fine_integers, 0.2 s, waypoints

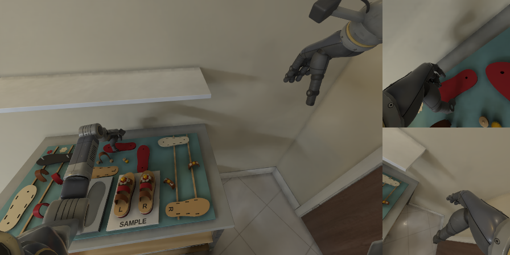R 483 -256 481, 0 0 -100, 100 0 0, 96, tips 15 -12 123, 21 106 124, 4 106 125, -13 107 122, -28 104 102. L 635 431 38, -1 0 -100, -99 -17 1, 43, tips 15 -7 119, 15 -86 120, 6 -43 74, -10 -40 66, -21 -39 59. Base. Camera 117 4 669, 73 4 -68, 5 -100 0
48344,-25573,48056,-22202,-22197,11,9600,1493,-1203,12307,2112,10563,12425,394,10632,12533,-1255,10667,12163,-2816,10435,10223,63490,43069,3816,23939,-20231,-59,4261,1543,-729,11887,1529,-8634,11978,616,-4346,7386,-964,-4026,6610,-2138,-3908,5942,0,0,0

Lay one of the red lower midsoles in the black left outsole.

48357,-25577,48049,-22206,-22202,-1,9600,1492,-1200,12307,2113,10562,12425,393,10631,12533,-1256,10666,12164,-2816,10434,10224,63498,43083,2530,23943,-20232,-45,4262,1536,-721,11885,1532,-8629,11983,617,-4347,7397,-965,-4030,6559,-2119,-3906,5944,-3,-7,-1
